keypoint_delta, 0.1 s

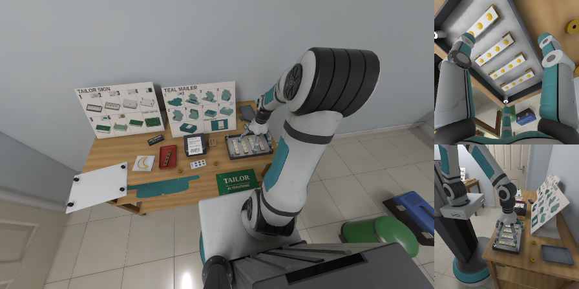R 217 671 509, 0 100 0, 98 0 18, 158, tips 0 -90 147, 86 -28 146, 53 72 147, -53 73 147, -86 -28 146. Base. Head -11 55. Camera 1547, 0 82 57, 100 0 0

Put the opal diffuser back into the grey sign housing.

R501490500503500501495500499t500508500i495502500m497496499r503496500l505502500
